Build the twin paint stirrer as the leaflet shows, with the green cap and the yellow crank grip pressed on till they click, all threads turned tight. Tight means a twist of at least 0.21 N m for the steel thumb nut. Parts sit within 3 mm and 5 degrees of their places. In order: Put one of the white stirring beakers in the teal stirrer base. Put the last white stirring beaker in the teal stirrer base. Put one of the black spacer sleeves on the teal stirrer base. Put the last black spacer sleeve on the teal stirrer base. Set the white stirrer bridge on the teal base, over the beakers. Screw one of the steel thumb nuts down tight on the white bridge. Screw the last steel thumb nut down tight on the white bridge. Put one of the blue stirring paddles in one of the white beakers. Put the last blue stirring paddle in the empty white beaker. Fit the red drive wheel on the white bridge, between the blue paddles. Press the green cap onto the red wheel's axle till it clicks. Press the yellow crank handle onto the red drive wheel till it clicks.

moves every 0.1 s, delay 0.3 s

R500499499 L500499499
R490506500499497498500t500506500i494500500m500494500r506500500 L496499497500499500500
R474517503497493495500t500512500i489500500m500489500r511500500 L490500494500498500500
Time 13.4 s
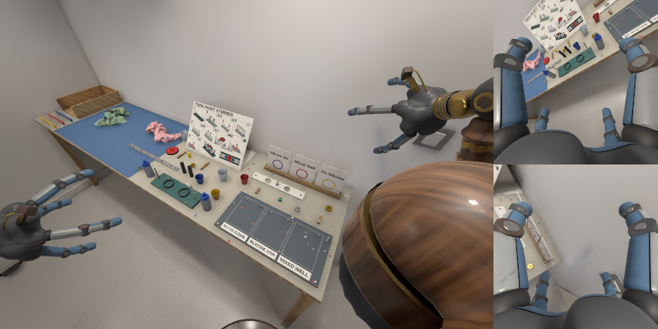C543 R612578386497559581599512494195t500390679i609500679m500609679r391500679e630635302 L388617324537554576592488463195t500610679i610500679m500390679r390500679e348625178

R464523506496490493500t500511500i489500500m500489500r511500500 L481500488500495500500
R462524506496489493500t500508500i489500500m500489500r511500500 L472499483500492500500
R462524505496489493500t500506500i489500500m500489500r511500500e489509506 L468499479500491500500
R462525505495489493500t500505500i489500500m500489500r511500500 L467499477500491500500
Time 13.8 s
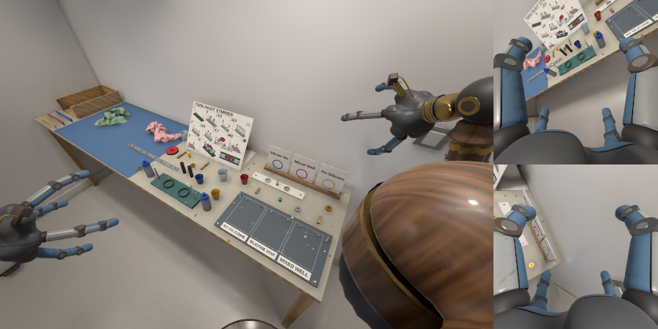C543 R605583388495561579600507501182t500400679i601500679m500601679r399500679e628637303 L384617322536554576593488465195t500610679i610500679m500390679r390500679e349625177

R463525505495488493500t500506500i489500500m500489500r511500500 L468500476500491500500
R463525506495488493500t500507500i489500500m500489500r511500500 L468500476500491500500
R463525506496489493500t500508500i489500500m500489500r511500500e488506509 L473500478500492500500
R462524506496489493500t500508500i489500500m500489500r511500500e498499504 L478499481500493500500
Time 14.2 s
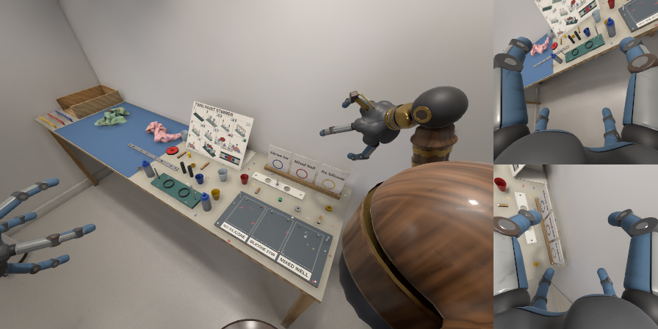C543 R588594391489567573598496518160t500408679i588500679m500588679r412500679e623641307 L370616314525554581597488478195t500610679i610500679m500390679r390500679e354626166

R463524506495489493500t500508500i489500500m500489500r511500500e503495503 L487499487
R464525506495489493500t500509500i489500500m500489500r511500500e501495506 L495499494
R463525506496489494500t500509500i488500500m500488500r512500500e505491507 L500500499
R462525506496489494500t500509500i488500500m500488500r512500500e507488509 L501500500500499501500
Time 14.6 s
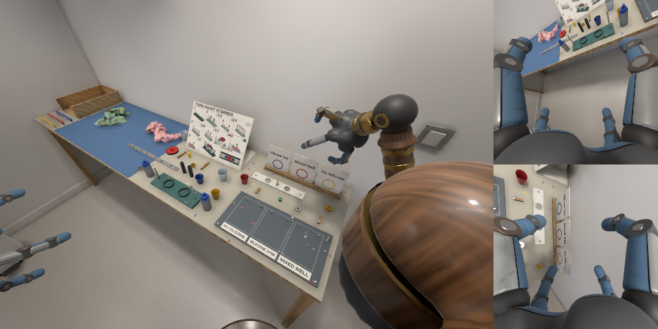C543 R571606394486574566593487535137t500418679i574500679m500574679r426500679e619644310 L359617305516553583599488489195t500610679i610500679m500390679r390500679e361627156

R463524506496488493500t500510500i488500500m500488500r512500500e509482513
R463524506496488493500t500511500i487500500m500487500r513500500e513473515 L501499499500500500500
R463524506495489494500t500512500i489500500m500489500r511500500e509474519
R463524506495489494500t500512500i494500500m500494500r506500500e505473523
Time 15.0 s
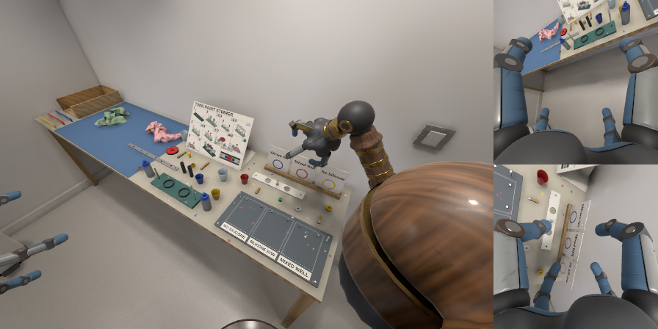C543 R554617397484579558584480550112t500429679i561500679m500561679r439500679e621640313 L358617305515554583599488490195t500610679i610500679m500390679r390500679e361627155

R463524506496489494500t500513500i496500500m500496500r503500500e500474527
R463524506496489493500t500505499i492500498m500492498r508500498e491483529
R462524507495488493500t500513496i478500493m500478493r522500493e482491531
R462524507495488494500t500502500i499500500m500499500r501500500e478493530
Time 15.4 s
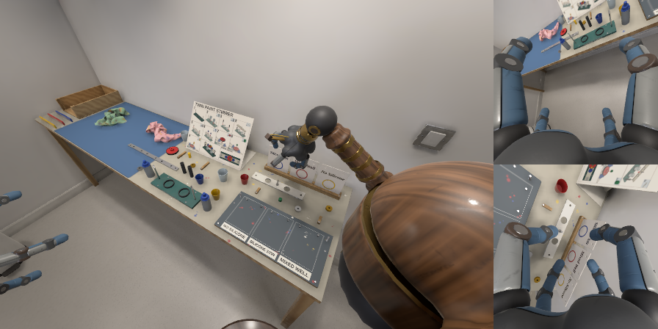C543 R539628399484585551573476564088t500442679i549500679m500549679r451500679e624628322 L358617305515554583599488490195t500610679i610500679m500390679r390500679e361627155

R463524506496489494500t500509498i494500498m500494498r506500498e476495528
R463524506496489493500t500498502i512500503m500512503r488500503e473494529
R462525506496489493500e471494529
R462525506496489494500e471494527
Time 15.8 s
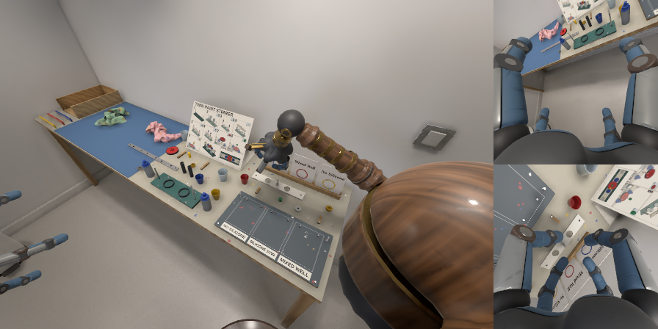C543 R521641402486590541556474578065t500453678i538500677m500538677r462500677e618622335 L358617305515554583599488490195t500610679i610500679m500390679r390500679e361627155

R473517504497492495500e478497519
R489506502e489498509
hold
hold
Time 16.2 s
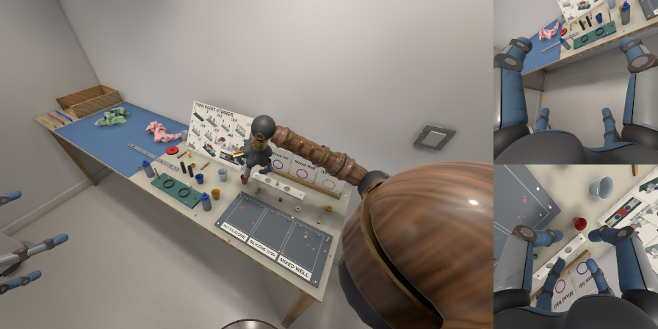C543 R506651405489594533542474587074t500453679i546500678m500546678r454500678e606619347 L358617304515554583599488490195t500610679i610500679m500390679r390500679e362627154

hold
hold
hold
B502503498
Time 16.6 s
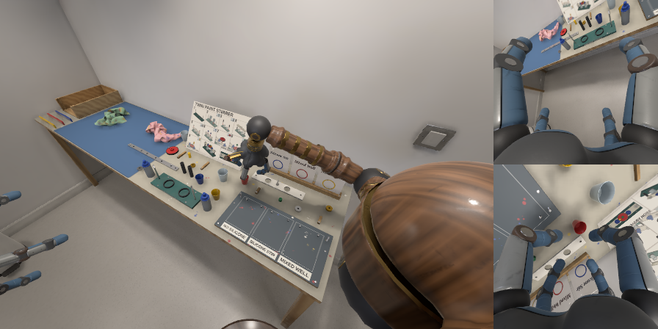C543 R503653405490594532539474588075t500453679i547500679m500547678r453500679e603619350 L358617304515554583599488490195t500610679i610500679m500390679r390500679e362627154

B504507495
B506512492
B509516489
B512521485
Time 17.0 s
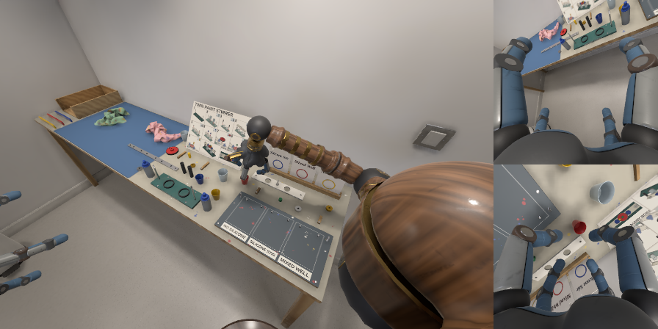C543 R503653406490594532539474588075t500453679i547500679m500547678r453500679e603619350 L358617304515554583599488490195t500610679i610500679m500390679r390500679e362627154

B515525482
B517529479
B519533477
B522537474
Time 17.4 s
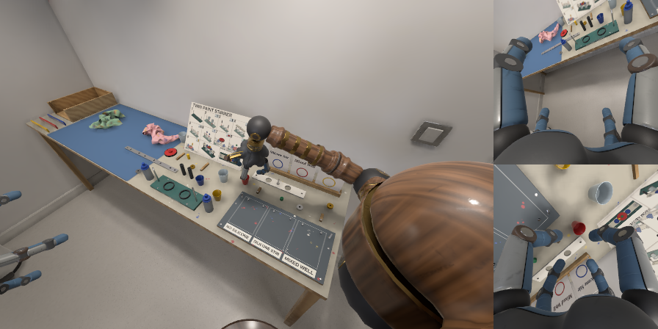C543 R503653406490594532539474588075t500453679i547500679m500547678r453500679e603619350 L358617305515554583599488490195t500610679i610500679m500390679r390500679e363627154

B524541471
B526544468
B528547466
B530550464
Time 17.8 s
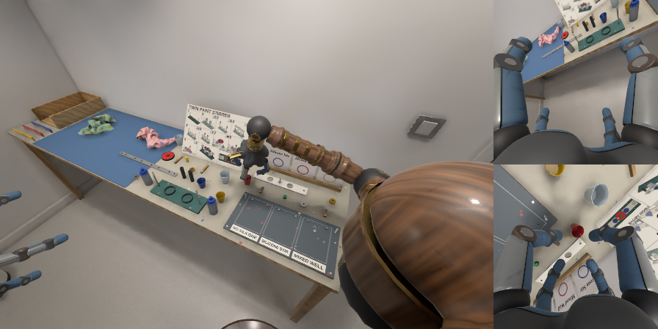C543 R503653406490594532539474588075t500453679i547500679m500547678r453500679e604619351 L358617305515554583599488490195t500610679i610500679m500390679r390500679e364627153

B531553463
B533555461
B535557459
B536558457
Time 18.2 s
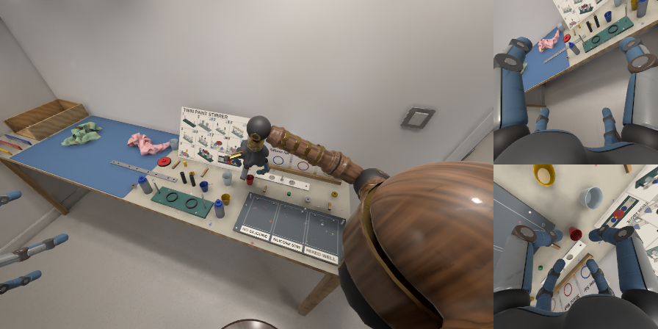C543 R503653406490594532539474588075t500453679i547500679m500547678r453500679e604619351 L358617305515554583599488490195t500610679i610500679m500390679r390500679e366627153

B536560457
B537561456
B538562455
B538563455
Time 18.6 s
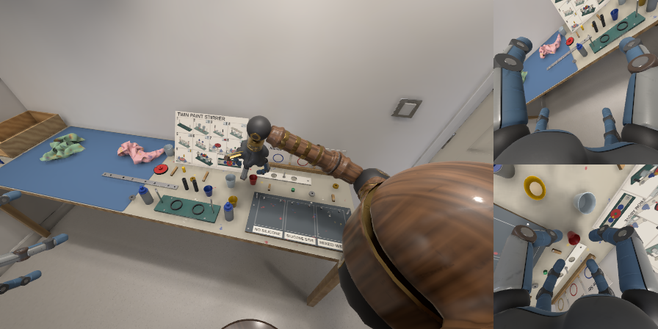C543 R503653406490594532539474588075t500453679i547500679m500547678r453500679e605619351 L358617305515554583599488490195t500610679i610500679m500390679r390500679e366627152

B538563455
B538563455
B538562455
B538561456
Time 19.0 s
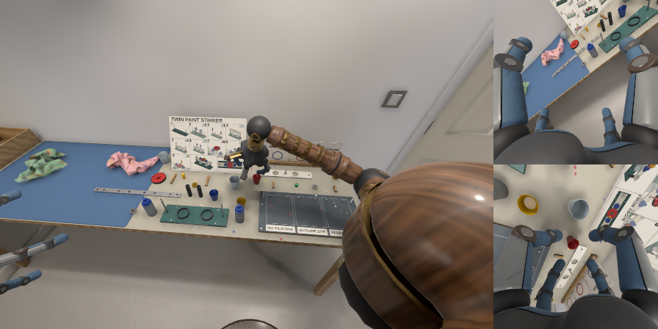C543 R503653406490594532539474588075t500453679i547500679m500547678r453500679e605619351 L358617305515554583599488490195t500610679i610500679m500390679r390500679e367627152

B537560457
B535559458
B534557458
B533555460
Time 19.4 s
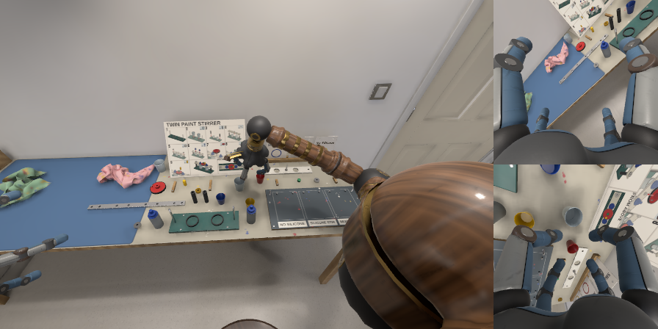C543 R503653406490594532539474588075t500453679i547500679m500547678r453500679e605619351 L358617305515554583599488490195t500610679i610500679m500390679r390500679e367627152

B532553462
B530550464
B528547466
B526544469
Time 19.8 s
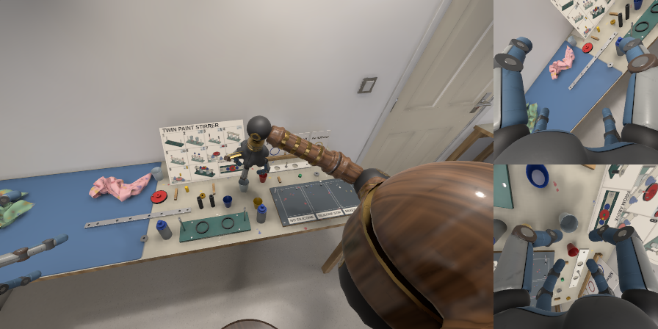C543 R503652406490594532539474588075t500453679i547500679m500547678r453500679e605619351 L358617305515554583599488490195t500610679i610500679m500390679r390500679e366627153

B524541471
B522537473
B520533476
B517529479
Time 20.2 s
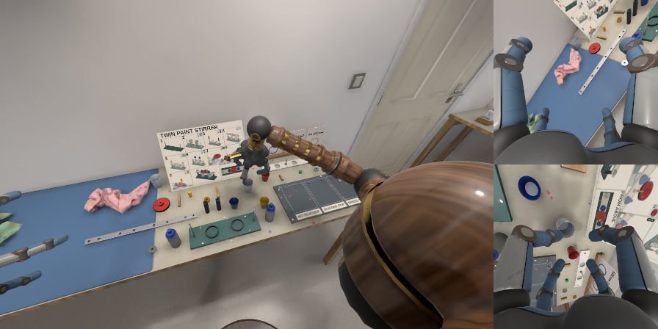C543 R503653405490594532539474588075t500453679i547500679m500547678r453500679e604619349 L359617304515554583599488490195t500610679i610500679m500390679r390500679e362627154

B514525482
B512521485
B509517489
B507512492
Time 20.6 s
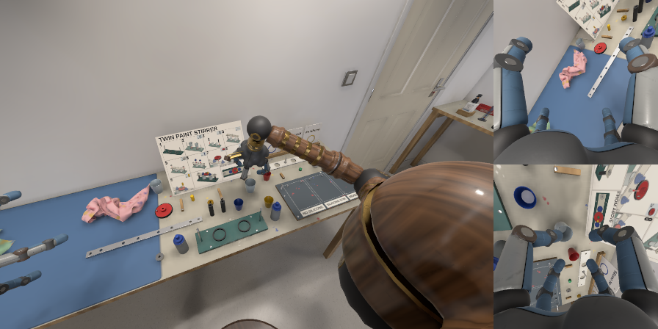C543 R503653405490594532539474588075t500453679i547500679m500547678r453500679e605619350 L359617304515554583599488490195t500610679i610500679m500390679r390500679e364627153

B504507495
hold
hold
hold
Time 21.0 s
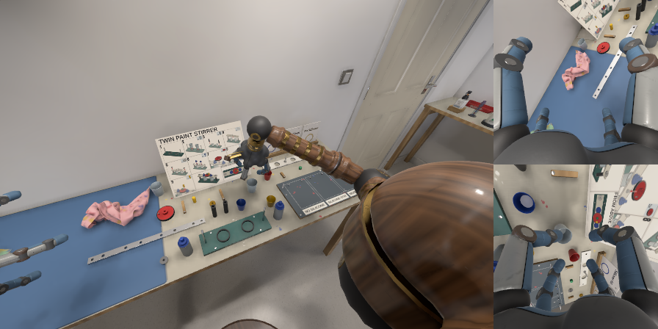C543 R503652405490594532539474588075t500453679i547500679m500547678r453500679e604619350 L359617304515554583599488490195t500610679i610500679m500390679r390500679e363627154

hold
hold
hold
hold
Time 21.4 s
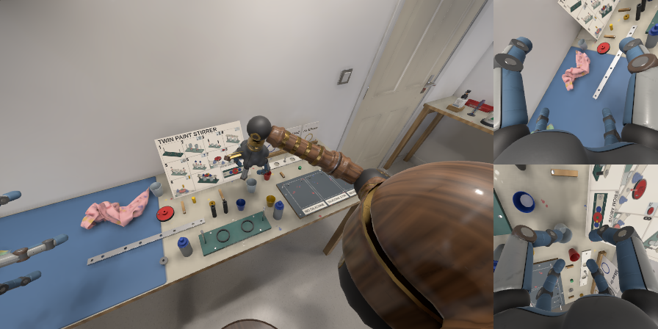C543 R503653405490594532539474588075t500453679i547500679m500547678r453500679e603619349 L358617304515554583599488490195t500610679i610500679m500390679r390500679e361627154

hold
hold
R503496500499494498500
R504494501498488495500
R505499502497486494500
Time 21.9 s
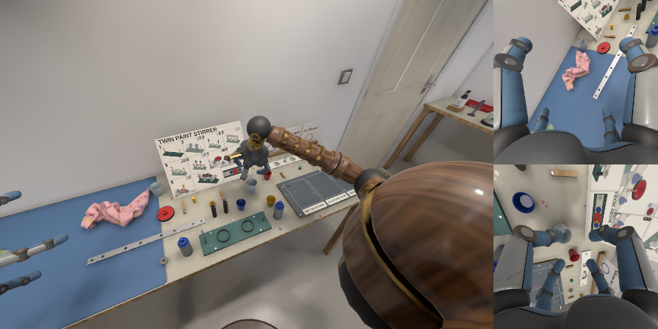C543 R503653405490594532539474588075t500453679i547500679m500547678r453500679e603619349 L358617304515554583599488490195t500610679i610500679m500390679r390500679e362627154

R505507502496486494500
R506517502496486495500
R506526502496486495500e502498500
R505533501497488496500e501502498
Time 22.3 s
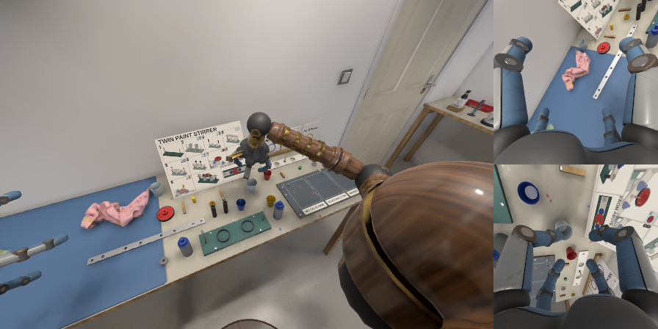C543 R504652406491596528524475594075t500453679i547500679m500547679r453500679e604615351 L358617304515554583599488490195t500610679i610500679m500390679r390500679e362627154

R503535500498492497500e499509496
R501529499499496499500e498511495
R500520499
R501509499
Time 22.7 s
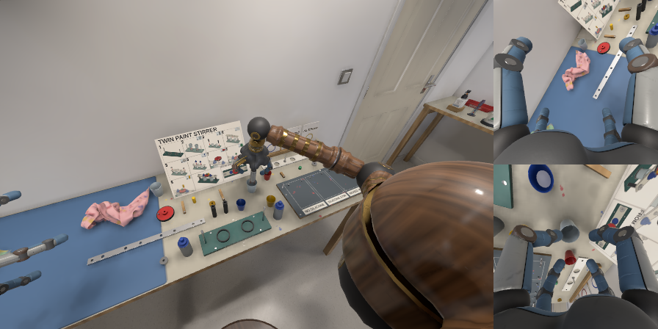C543 R506663407494598521502479598075t500453679i547500679m500547679r453500679e605614351 L358617304515554583599488490195t500610679i610500679m500390679r390500679e362627154

R501502499
hold
hold
hold
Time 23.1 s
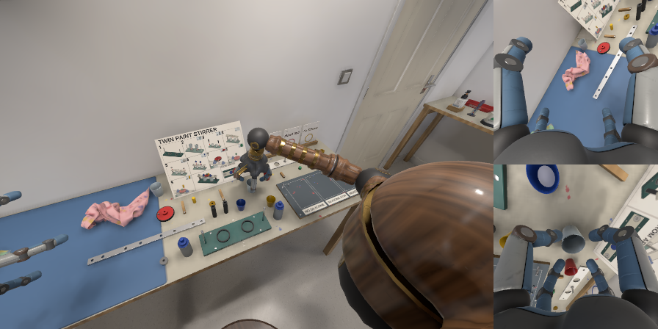C543 R506673407494598519498480598075t500453679i547500679m500547679r453500679e604618349 L358617304515554583599488490195t500610679i610500679m500390679r390500679e362627154

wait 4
R501499499
hold
R501499499
hold
hold
R501498499500492500500
R501497499500485500500
R502497500500483500500
